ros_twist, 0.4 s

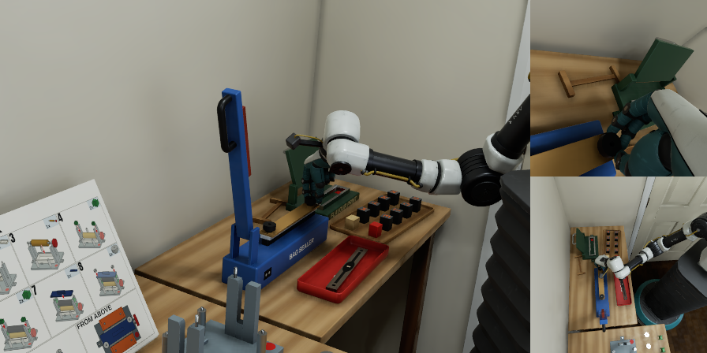R 415 -472 104, -1 0 -100, 15 -99 0, 5, tips 5 40 121, 25 65 126, 6 56 123, -10 43 56, -22 42 51. Base. Camera 715 1134 748, -11 -93 -34, -99 9 7

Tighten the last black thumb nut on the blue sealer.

twist: {linear: {x: 0.005, y: 0.001, z: -0.002}, angular: {x: 0.00, y: 0.00, z: 0.00}}
gripper: {position: 0.063}
thumb: {thumb_x: 0.002, thumb_y: -0.072, thumb_z: 0.004}
index: {index_x: 0.002, index_y: 0.058, index_z: 0.002}
middle: {middle_x: 0.000, middle_y: 0.056, middle_z: 0.003}
ring: {ring_x: 0.001, ring_y: -0.004, ring_z: 0.013}
little: {little_x: 0.001, little_y: -0.007, little_z: 0.018}
cmd_vel: {linear: {x: 0.001, y: 0.001}, angular: {z: 0.005}}
